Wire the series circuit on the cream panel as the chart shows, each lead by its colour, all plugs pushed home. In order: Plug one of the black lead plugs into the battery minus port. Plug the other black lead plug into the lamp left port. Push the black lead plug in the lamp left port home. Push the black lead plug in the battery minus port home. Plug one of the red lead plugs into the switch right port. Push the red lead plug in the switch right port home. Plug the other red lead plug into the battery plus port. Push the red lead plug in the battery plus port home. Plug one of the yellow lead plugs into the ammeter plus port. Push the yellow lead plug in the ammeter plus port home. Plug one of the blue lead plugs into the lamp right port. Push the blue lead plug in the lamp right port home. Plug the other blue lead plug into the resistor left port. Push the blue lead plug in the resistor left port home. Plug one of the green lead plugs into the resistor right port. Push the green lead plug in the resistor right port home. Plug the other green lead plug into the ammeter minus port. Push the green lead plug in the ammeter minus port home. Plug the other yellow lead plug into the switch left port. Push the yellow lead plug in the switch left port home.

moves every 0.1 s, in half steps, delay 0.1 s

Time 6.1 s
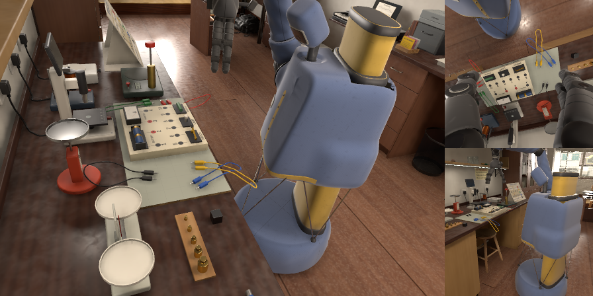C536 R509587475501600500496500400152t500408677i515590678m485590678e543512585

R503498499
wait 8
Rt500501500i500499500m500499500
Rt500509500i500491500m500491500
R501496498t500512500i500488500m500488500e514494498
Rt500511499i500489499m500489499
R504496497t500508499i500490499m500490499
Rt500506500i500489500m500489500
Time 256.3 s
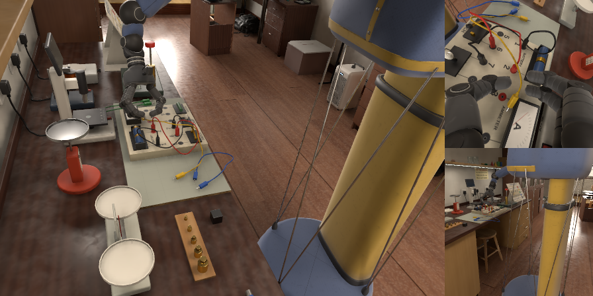C536 R450655486527576441422481440025t500475659i515523660m485523660e499528599

R514516505
R521504509
R525498516
R526498520
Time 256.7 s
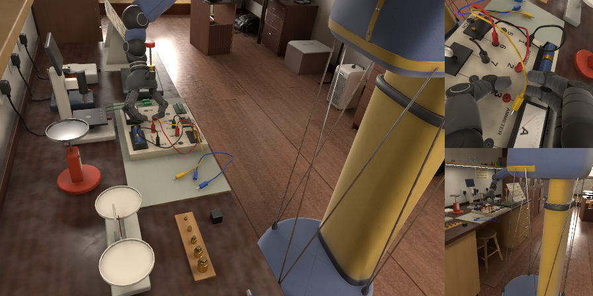C536 R454657488527576441422481440025t500475659i515523660m485523660e500529601

R525498522
R525498522
R523500523
R523498523
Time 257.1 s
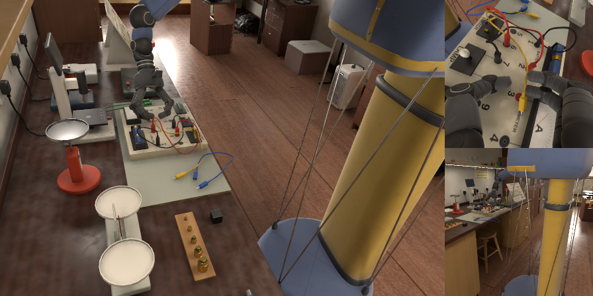C536 R458658493526577441422481440025t500475659i515523660m485523660e504528606

R523498523
R521498523
R514498515
hold
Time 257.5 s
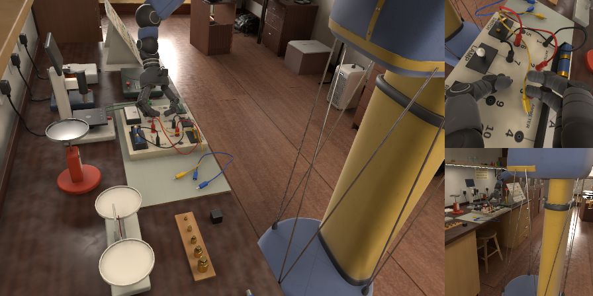C536 R462658497526577441422481441025t500475659i515523660m485523660e507527610

R501496498500500500500
hold
hold
R504498499
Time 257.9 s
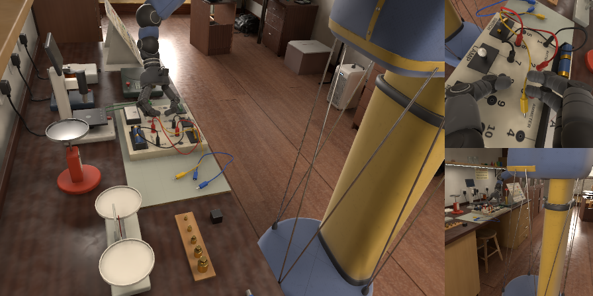C536 R462658497526576441422481441025t500475659i515523660m485523660e507527610

R504498501
R504498501
hold
hold
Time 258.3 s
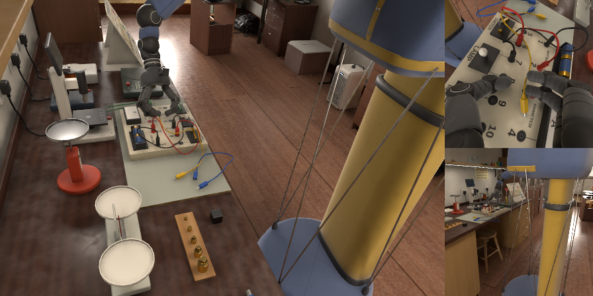C536 R462658497526576441422481441025t500475659i515523660m485523660e507527610

R504496499
R507498502
R510500506
R510500506
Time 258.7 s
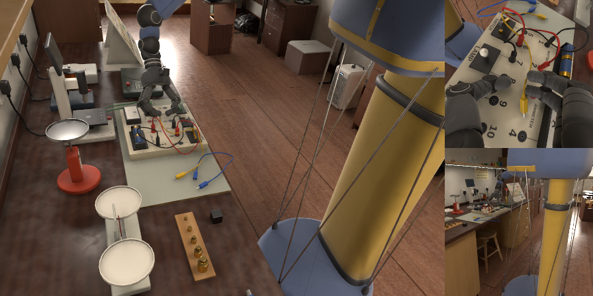C536 R463658498527576441422481441025t500475659i515523660m485523660e508527611

R509498504
R502498499
R494500493e491498490
R490498488
